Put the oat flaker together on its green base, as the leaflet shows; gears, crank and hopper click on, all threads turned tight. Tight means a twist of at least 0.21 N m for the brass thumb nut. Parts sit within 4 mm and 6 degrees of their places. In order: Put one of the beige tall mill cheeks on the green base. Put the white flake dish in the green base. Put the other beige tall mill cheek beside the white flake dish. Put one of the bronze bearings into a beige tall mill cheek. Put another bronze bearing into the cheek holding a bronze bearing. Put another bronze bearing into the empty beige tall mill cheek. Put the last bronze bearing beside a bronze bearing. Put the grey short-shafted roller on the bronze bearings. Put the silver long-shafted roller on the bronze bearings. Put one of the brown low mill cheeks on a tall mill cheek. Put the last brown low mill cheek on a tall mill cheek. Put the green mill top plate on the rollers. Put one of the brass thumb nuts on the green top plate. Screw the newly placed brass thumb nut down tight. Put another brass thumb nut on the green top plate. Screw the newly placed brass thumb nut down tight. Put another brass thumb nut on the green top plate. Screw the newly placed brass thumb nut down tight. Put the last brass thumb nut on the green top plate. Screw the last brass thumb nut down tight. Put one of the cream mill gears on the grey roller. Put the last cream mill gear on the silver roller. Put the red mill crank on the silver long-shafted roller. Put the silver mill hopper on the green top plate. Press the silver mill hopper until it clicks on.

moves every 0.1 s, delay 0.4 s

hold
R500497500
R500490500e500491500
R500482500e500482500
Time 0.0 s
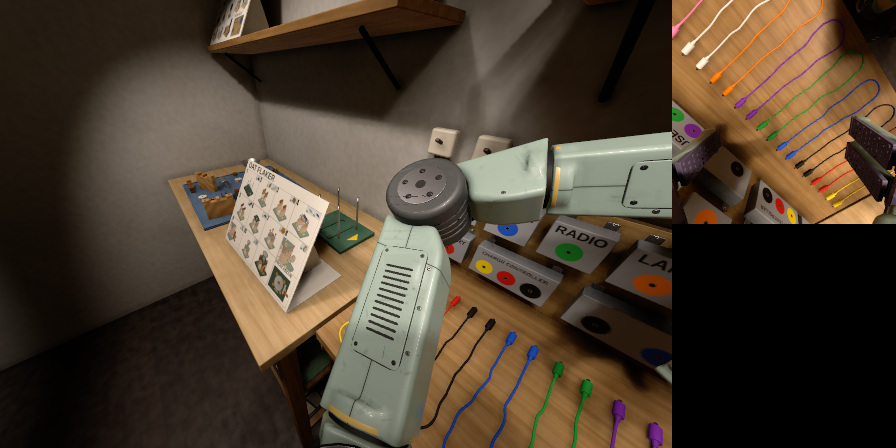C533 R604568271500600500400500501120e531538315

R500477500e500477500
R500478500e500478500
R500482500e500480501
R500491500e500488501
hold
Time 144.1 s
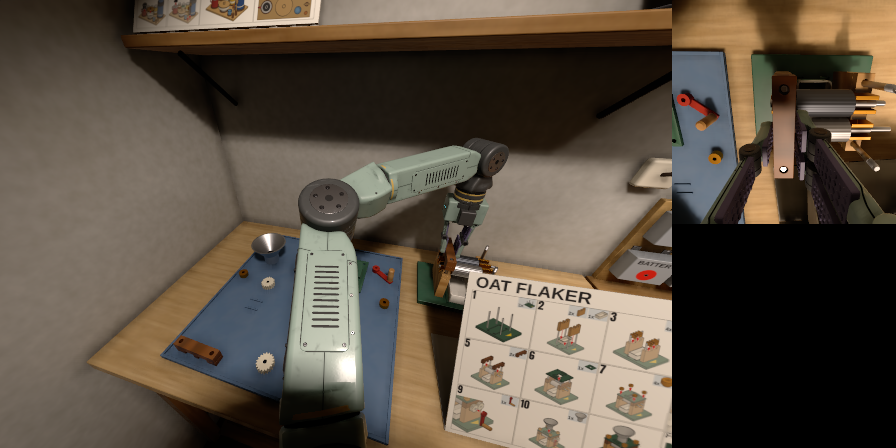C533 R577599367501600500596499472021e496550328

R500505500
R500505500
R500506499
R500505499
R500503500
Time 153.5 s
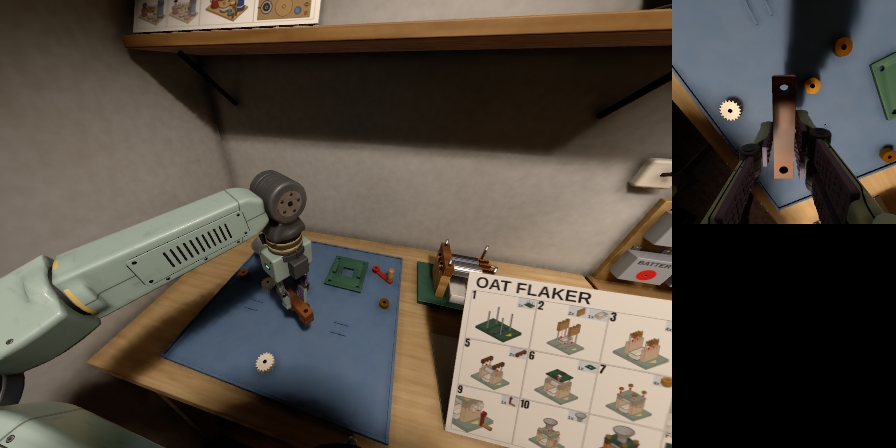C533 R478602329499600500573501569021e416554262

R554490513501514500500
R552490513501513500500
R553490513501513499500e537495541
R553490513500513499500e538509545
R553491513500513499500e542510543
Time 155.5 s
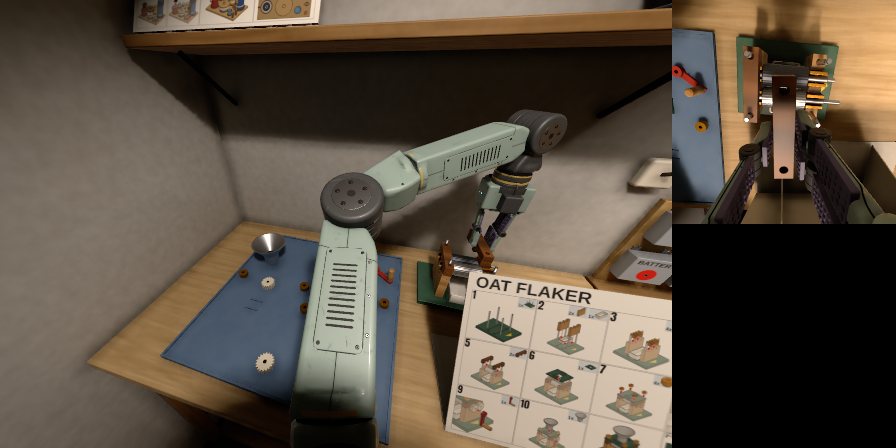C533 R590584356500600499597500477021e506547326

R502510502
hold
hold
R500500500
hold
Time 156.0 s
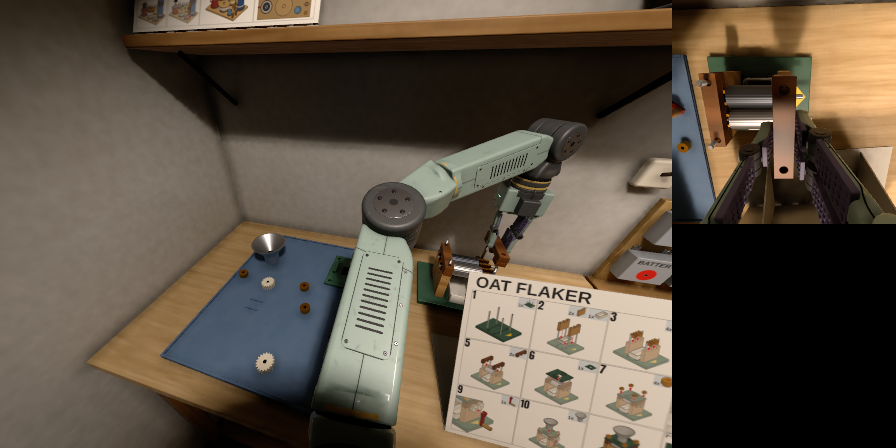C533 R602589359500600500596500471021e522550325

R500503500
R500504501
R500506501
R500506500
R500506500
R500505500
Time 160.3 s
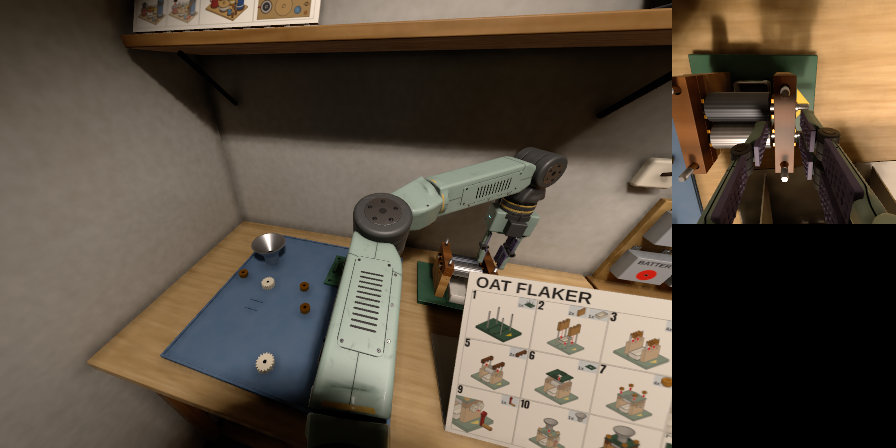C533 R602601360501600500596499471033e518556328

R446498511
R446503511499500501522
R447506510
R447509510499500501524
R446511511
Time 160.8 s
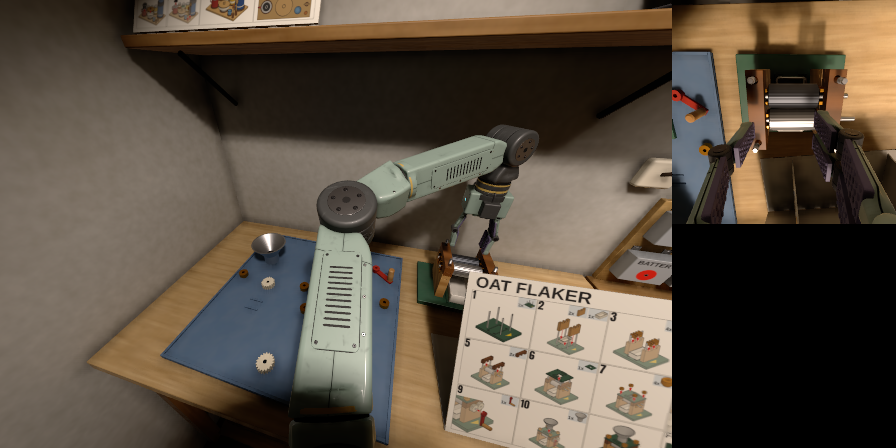C533 R583591364501600501596499471066e504551328

R448513511500501501520
R448515511
R449515510
R449517510
R450519510
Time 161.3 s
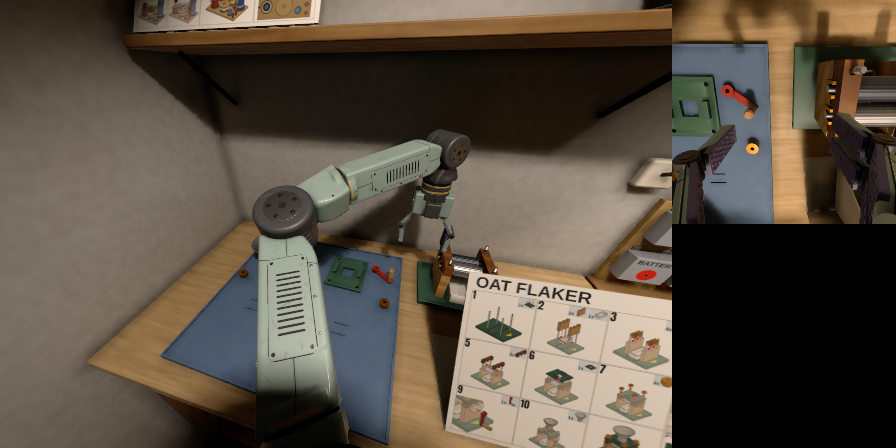C533 R555596369501600500596499471100e480552326

R449521510e467516488
R452522510
R456525509
R463525507
R475522505
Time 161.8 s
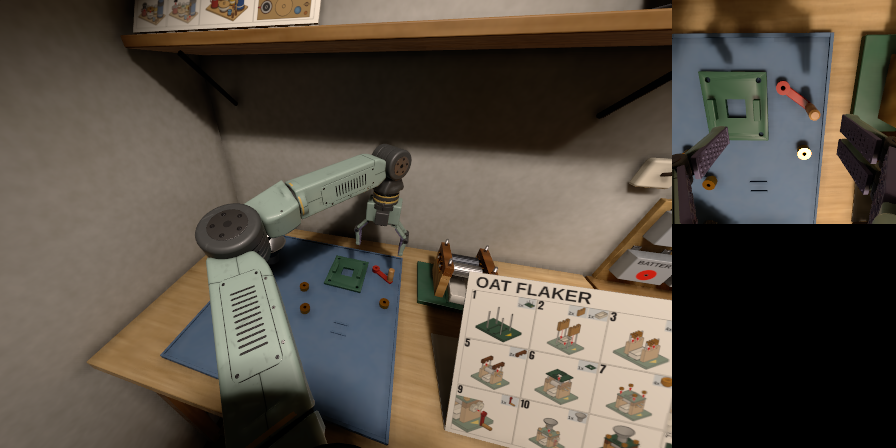C533 R528605374500600500595500470108e459557320

R487516503
R495509501
hold
hold
R501508500
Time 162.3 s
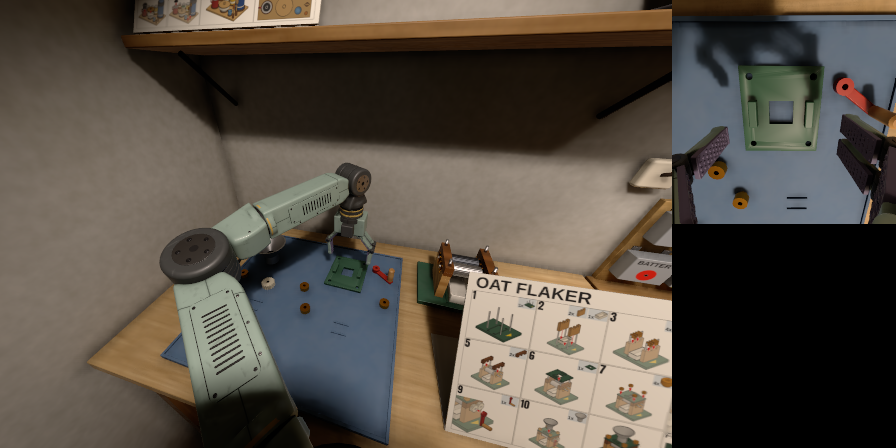C533 R509617378500600500595500470108e446565314

R502517499500501500500
R502524499
R501525500
R500522500
R500517500
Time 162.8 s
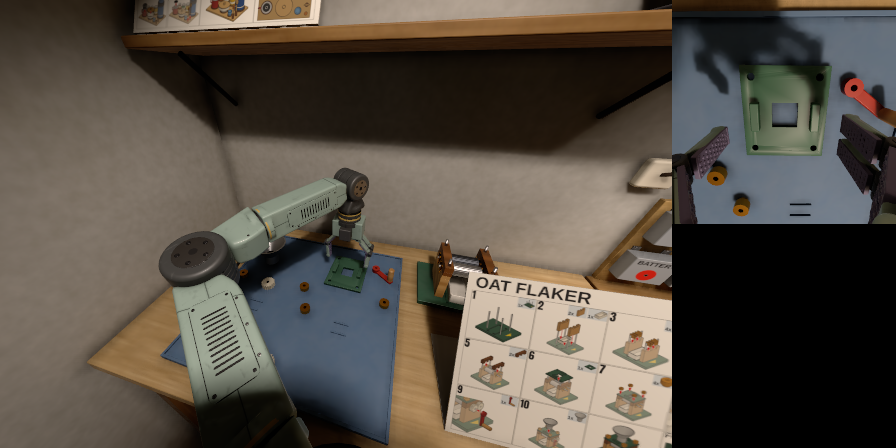C533 R509620378500600500595500470108e445567314

R500508500
hold
hold
R500500500500500500473
hold
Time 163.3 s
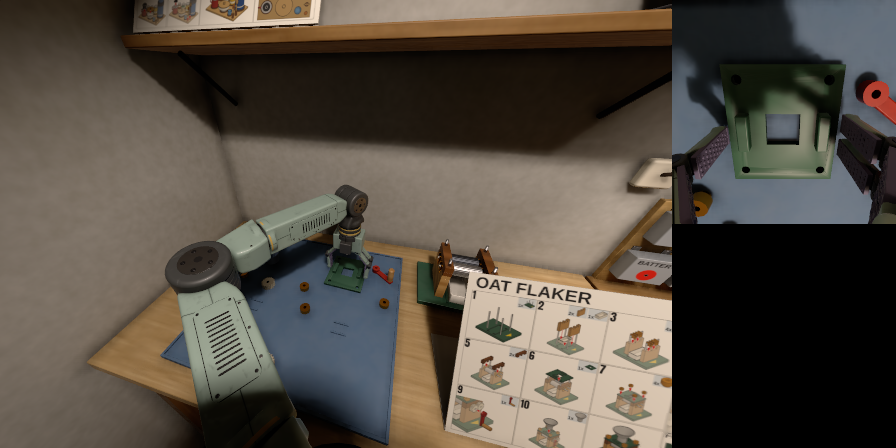C533 R509631378500600500595500469108e445572315

hold
hold
hold
hold
hold
hold
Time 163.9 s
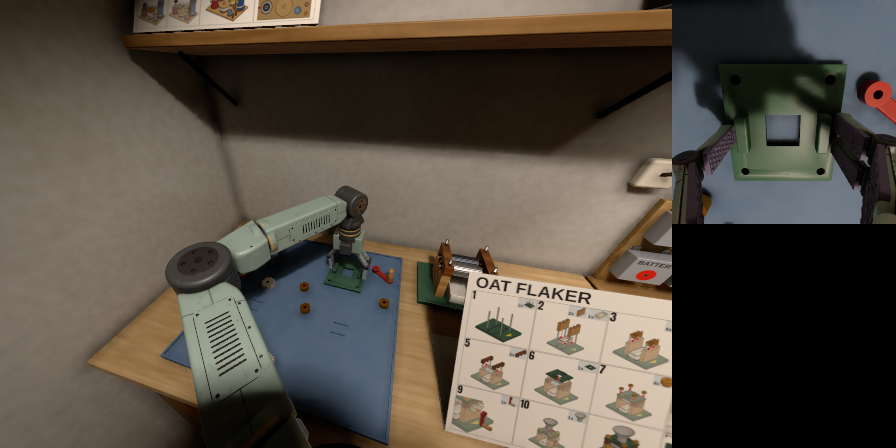C533 R509631378500600500595500469094e445573315

hold
hold
R501488500
R503476499500501500500
R510466498501508500500
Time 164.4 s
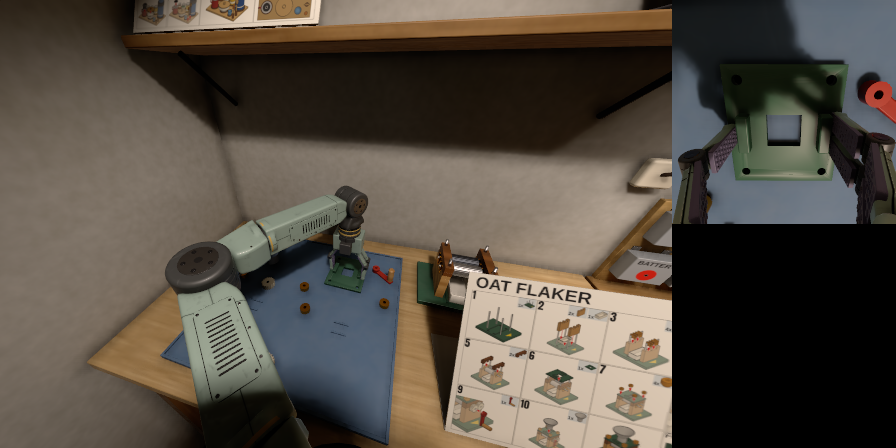C533 R509631378500600500595500470092e445572315

R518463496500515500500
R524464496500519500500
R527467496500519500500
R529469495500520500500
R532470494500520500500
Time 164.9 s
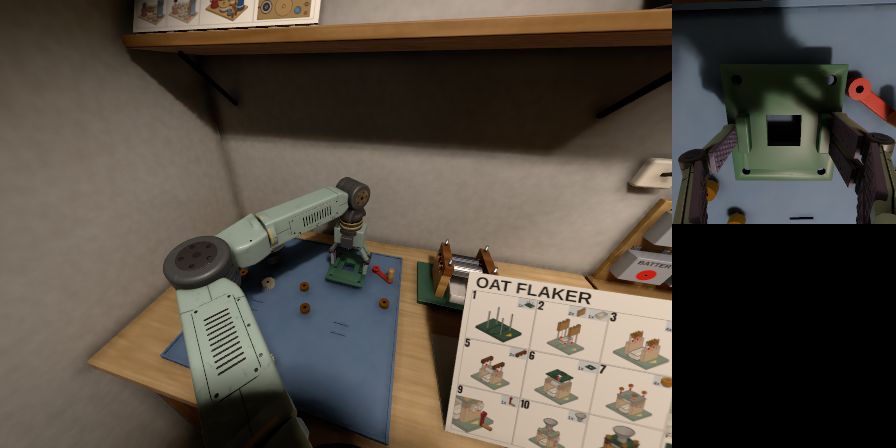C533 R511623378500600500594500465092e446569315

R532473494500519500500
R533475493500519500500
R535476493500520500500
R535477493500520500500
R536479494501520500500
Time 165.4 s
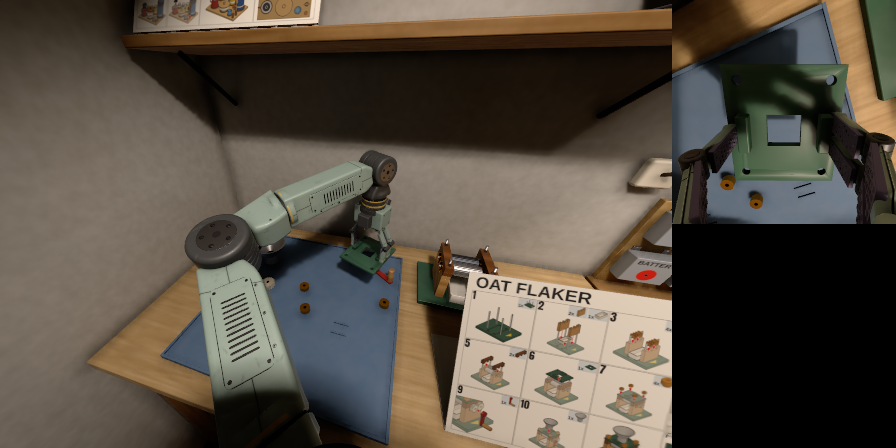C533 R525606375500600500575500434091e456561319

R537481493501519500500
R538483493500519500500
R539483493500520500500
R539486493500520500500
R539488492500519499500
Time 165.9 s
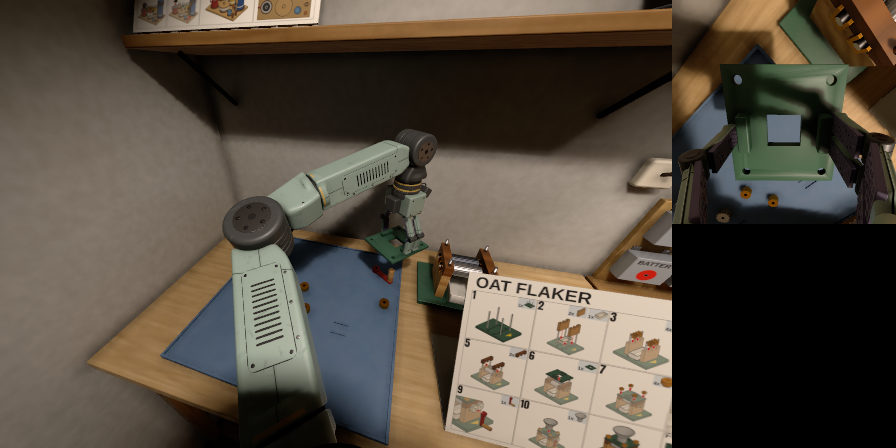C533 R543594372500600500547500412091e470555324

R540491492500519499500
R542493492501520500500
R542498492501520500500
R540502492500520500500
R535507494500517499500
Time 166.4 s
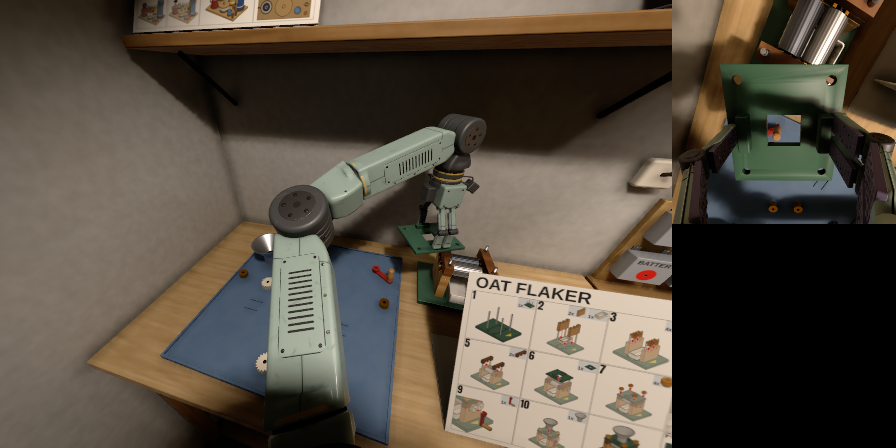C533 R564587368500600500513500401091e487552328

R529512495500514499500
R518516497
R508518498500503500500
R501511500
hold
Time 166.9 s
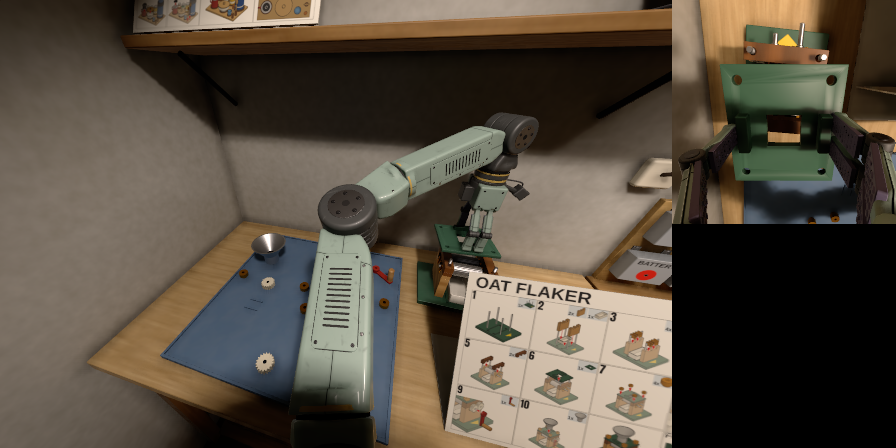C533 R585587364500600500478500403091e506553328

hold
hold
R500499500
R500501500
R500503500501499500500
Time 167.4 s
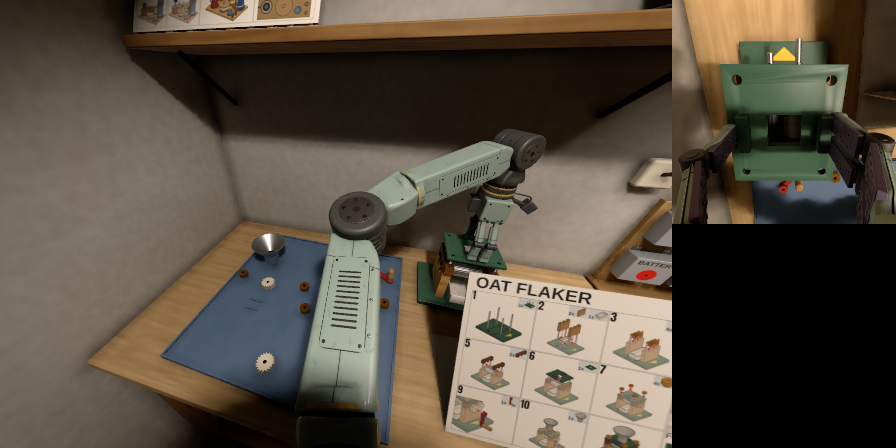C533 R590594363500600500471500404091e509556329

R500504500
R500504500
R500504499
R500504499
R500504500
R500504500
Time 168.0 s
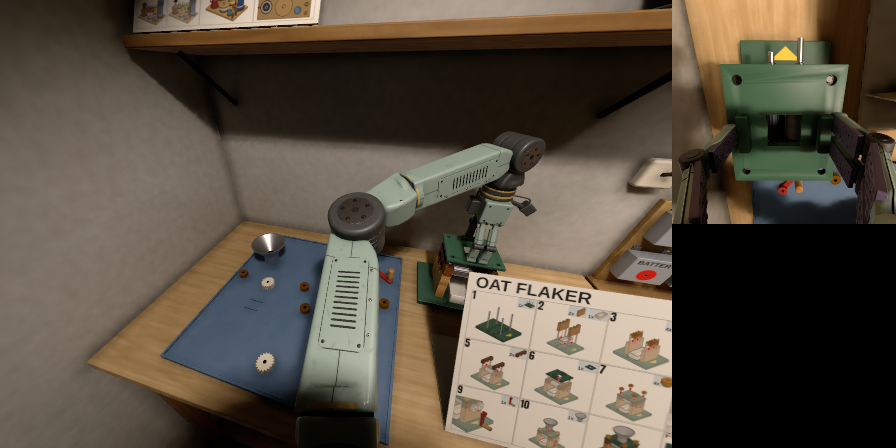C533 R590595363500600501472501404091e509557330

R500504500
R500504500
R500504500
R500504499
R500504499
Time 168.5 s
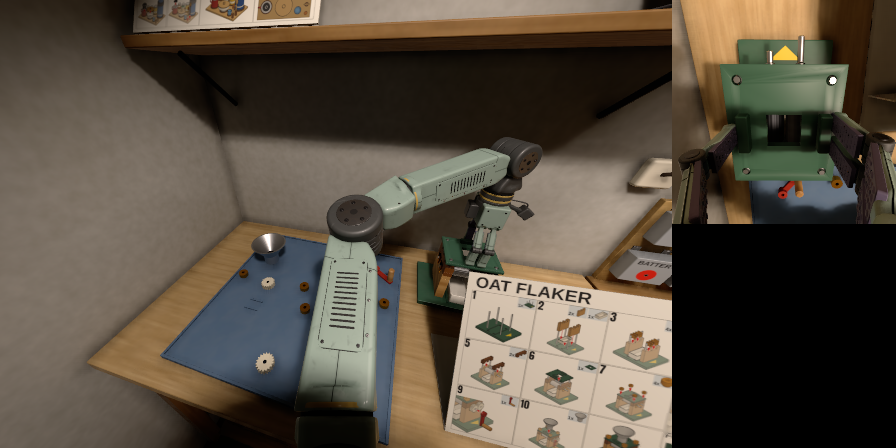C533 R590598363500600501472501404091e508558330

R500503500
hold
R500501500
hold
hold
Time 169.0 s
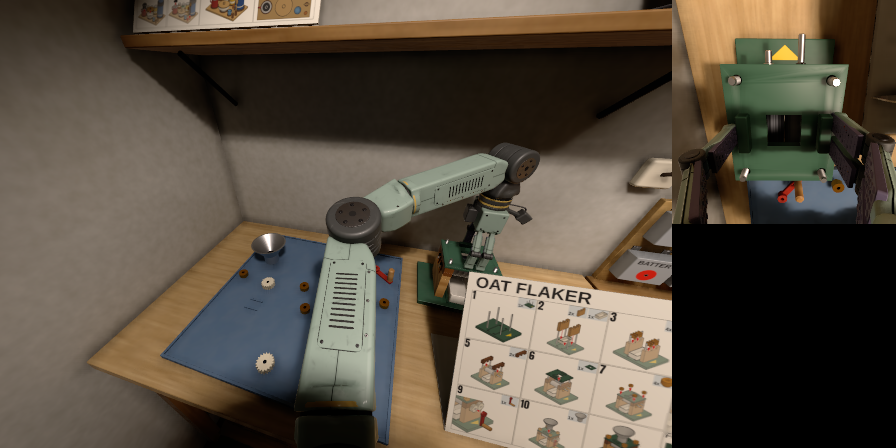C533 R590600363500600501472501404092e508559330

R500499500500500500500
hold
hold
hold
R500500500500500500510
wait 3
R499497500
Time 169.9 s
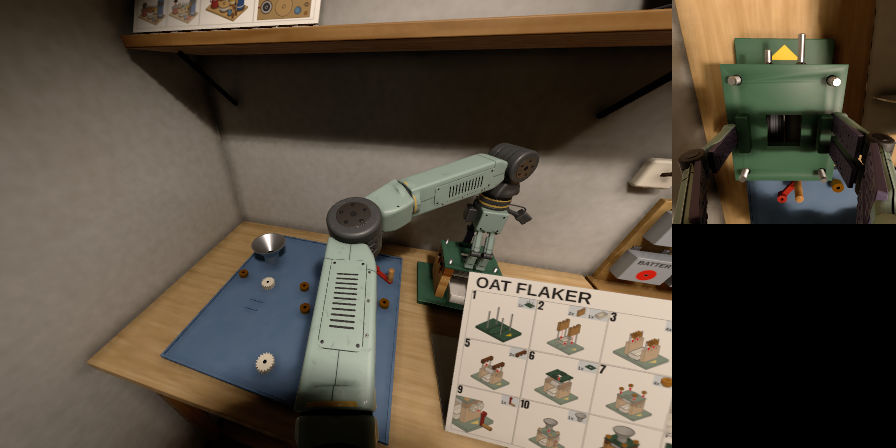C533 R590601363500600500472500404092e508560330

R497488499500499500500
R491481498500495500487
R480482495500488500500
R468489492500482500472
R458498488500477500500
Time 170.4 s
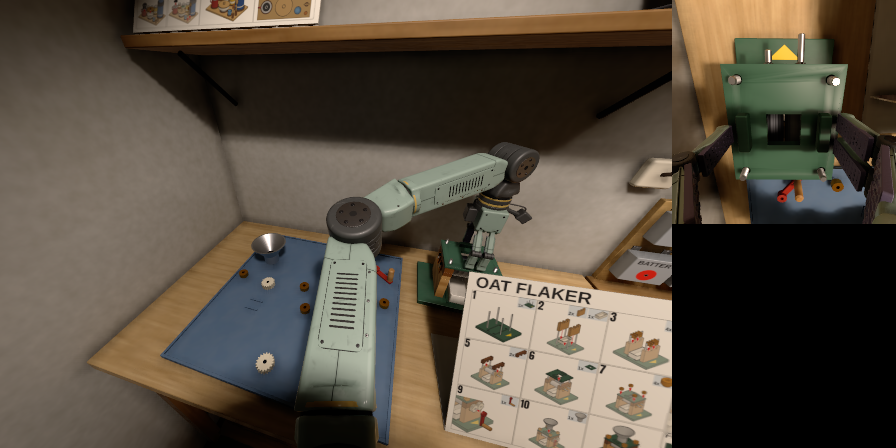C533 R590600363500600500472500404102e508559330

R452504486500474500466
R451509486499474500500
R451513487499473501470
R451516487499473501500
R453518487499473500500
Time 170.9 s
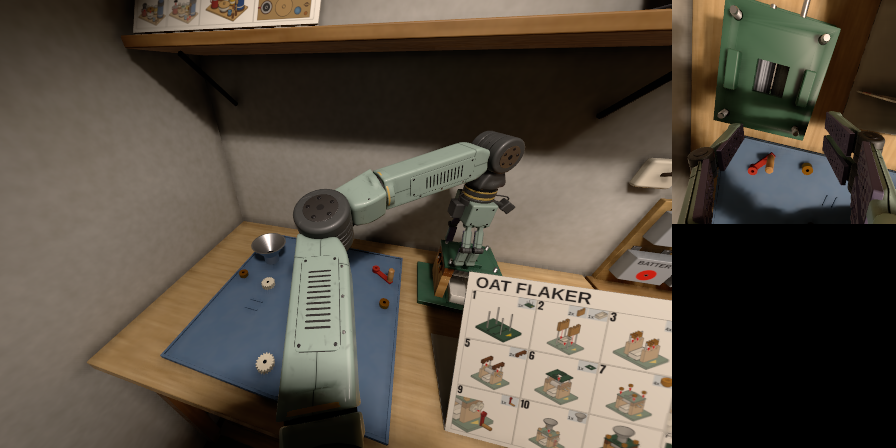C533 R575594359500600501501501400078e495555329

R455521487499474500500
R456524487499474500500
R461527489499475500500
R468527491499478500500
R480523495500486501500
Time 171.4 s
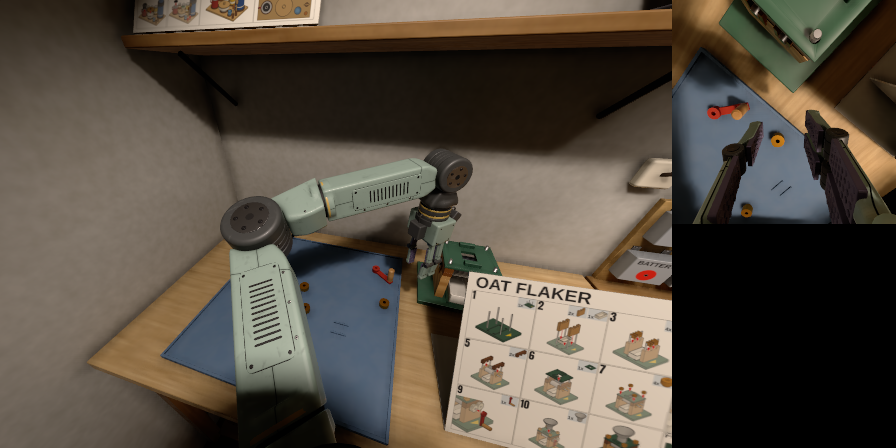C533 R549602352500600501548501412044e468556324

R490517497500493501500
R497509499
R499503500500499500500
hold
hold
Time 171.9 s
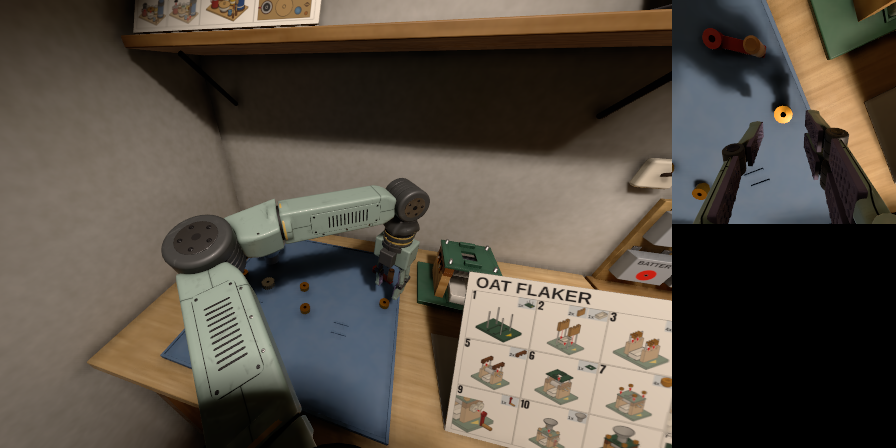C533 R533615347500600501576501435044e450559315

R501508500e501508503
R501517500
R500525500
R500526500
R500522499499500499500
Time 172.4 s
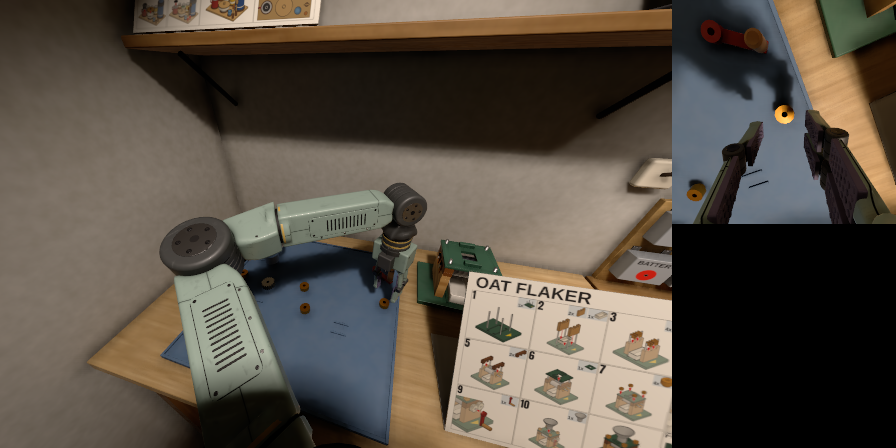C533 R533616347500600500577501436044e449560315

R500516500
R500509500500500500500
hold
hold
R500499500500500500477
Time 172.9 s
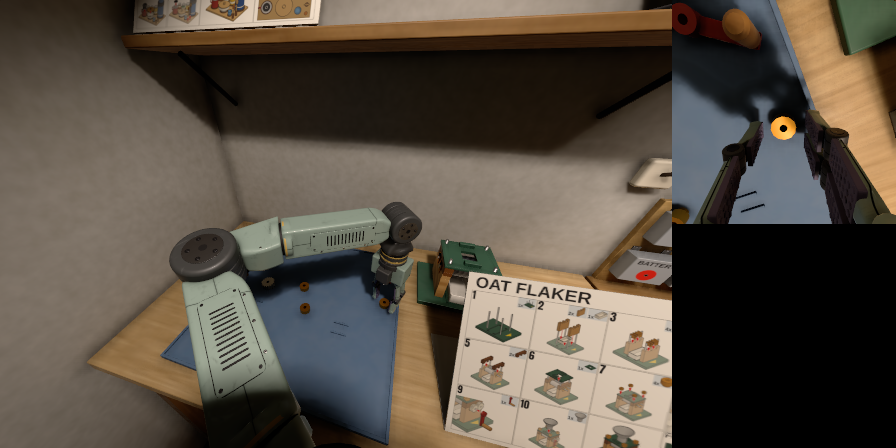C533 R533628347500600499577500436044e448566316

hold
hold
hold
hold
hold
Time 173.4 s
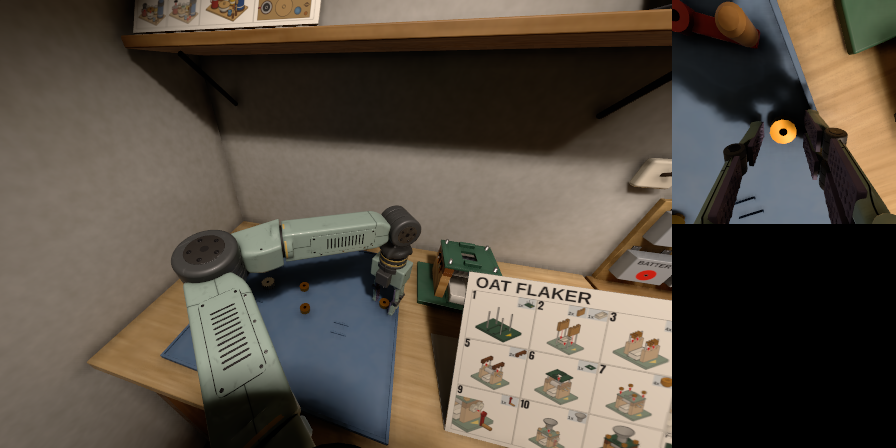C533 R533629347500600500577500436039e448567316

hold
hold
hold
hold
R500490501
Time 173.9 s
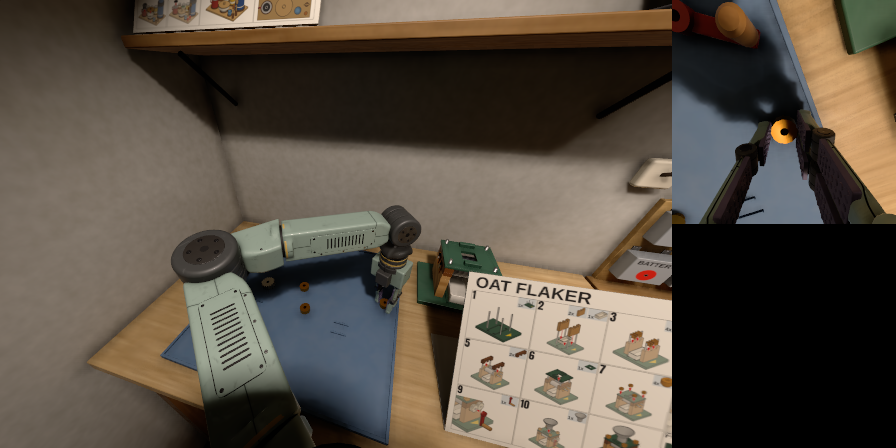C533 R533629347500600500577500436026e448567316

R501478502500498500500
R509466506500490500500
R518462511500481500500
R527460517500476500500
R531463519500475500500
R534466521500474500500
R534469522501474500500
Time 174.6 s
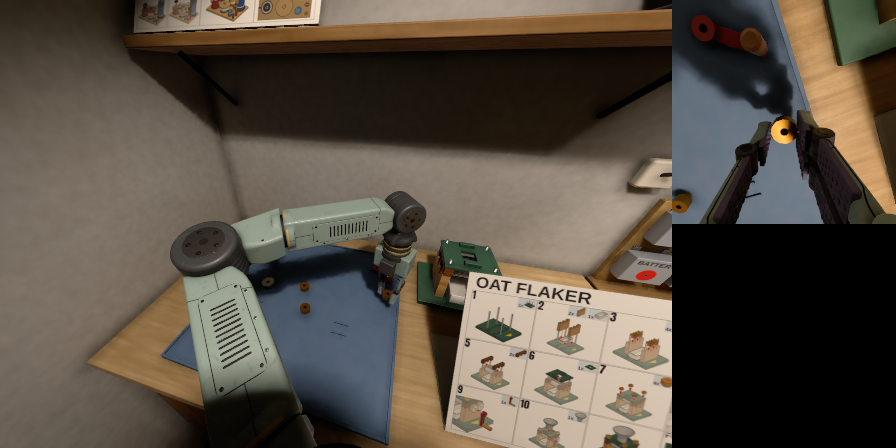C533 R536619349500600500583500444026e450563316

R537470524501473500500
R538471524501473500500
R538473524501474500500
R538476525501475500500
R536481523501477500500
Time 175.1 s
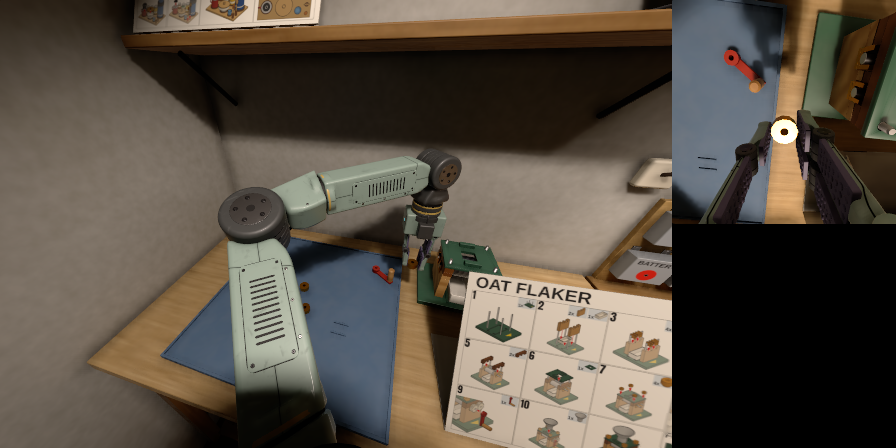C533 R552601360500600499599500487026e468551322

R533487521501480500500
R528495518501483500500
R523502515501487500500
R514511510501492500500
R505516505
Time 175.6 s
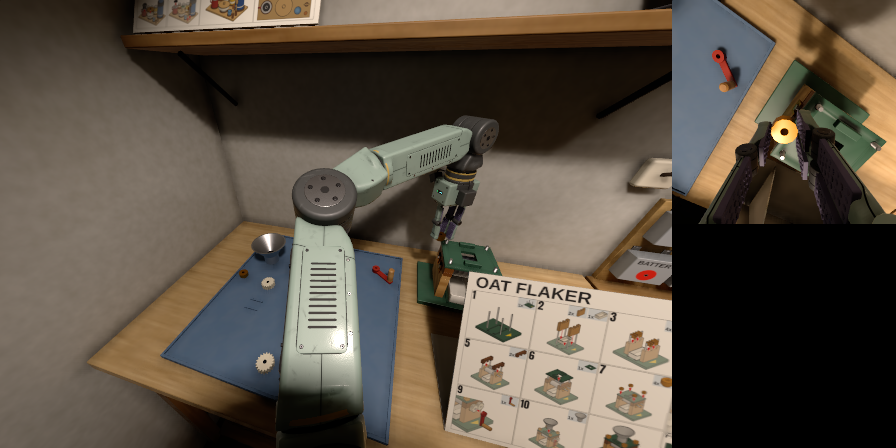C533 R572588372500600499595500533026e495545325

R500512501
hold
hold
R500500500
hold
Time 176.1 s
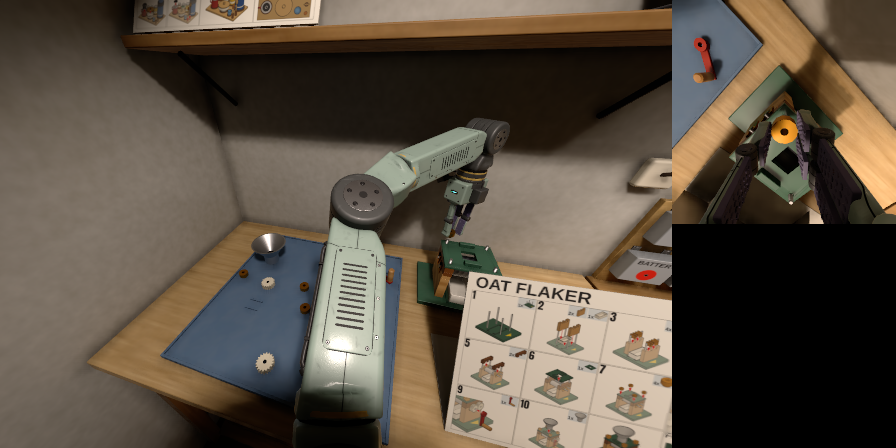C533 R580591378500600500588500548026e508547326

R501502500
R501504500
R501505500
R500505500
R500505500
R500505500
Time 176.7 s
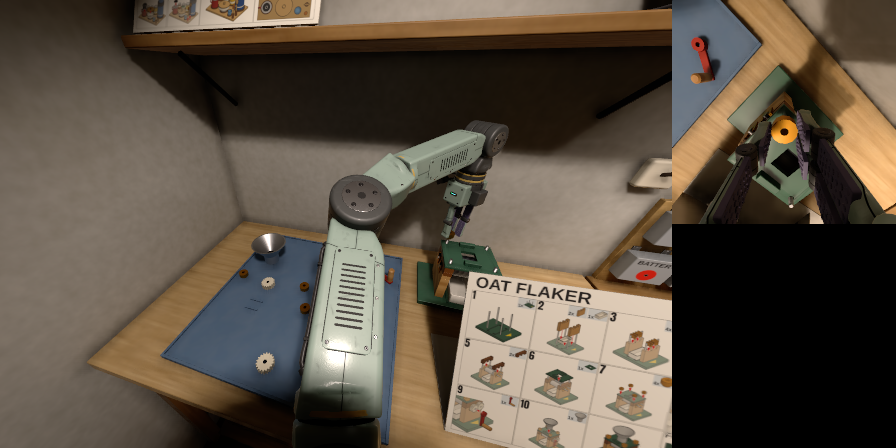C533 R581592378500600500588500548026e508548326

R500505500
R500505500
R500505500
R500504500
hold
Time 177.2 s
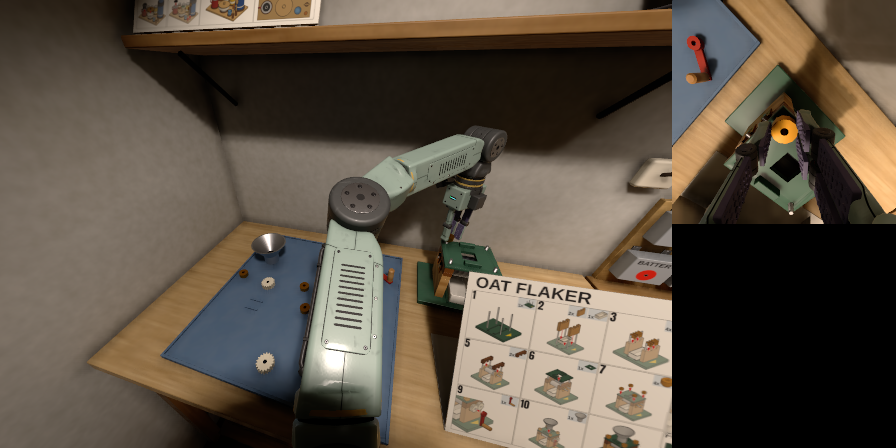C533 R581595377500600500588500547026e508549327

R500500500
hold
hold
hold
hold
hold
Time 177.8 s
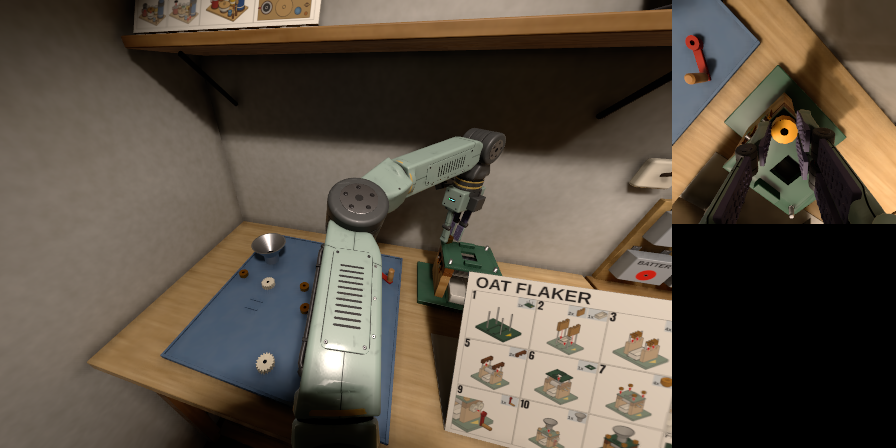C533 R581596377500600500588500547026e507549327

R501501500499510500500
R501501500499527500500
R501501500499541500500
R501501500500547500500
R501501500500549500500
R501501500500550500500
R501501500500550500500
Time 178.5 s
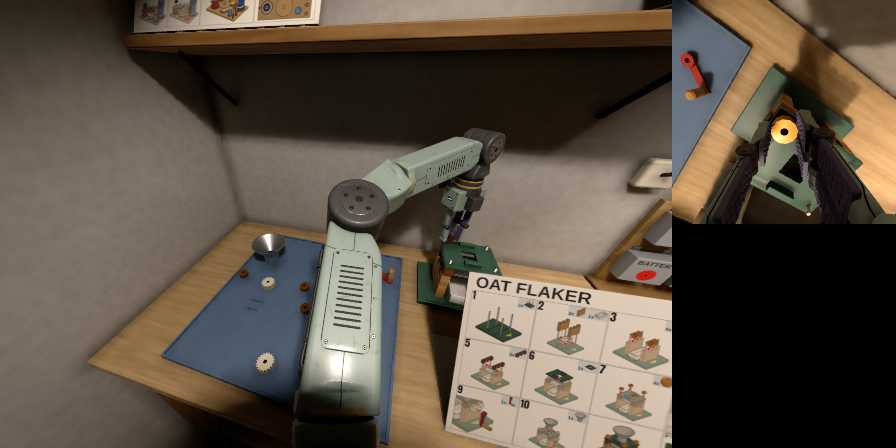C533 R581596377500600500597500524026e507550327

R501501500500550500500
R501501500499549500500
R501501500499550500500
R501501500500550500500
R501501500500551499500
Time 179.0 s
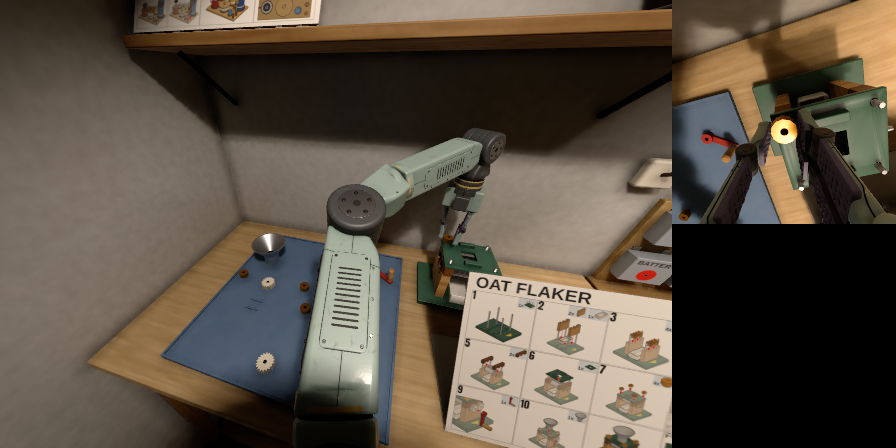C533 R581596378499600500580500441026e507553328

R501501500500550499500
R501501500500549500500
R501501500500550500500
R501501500500549500500
R501502500500549500500
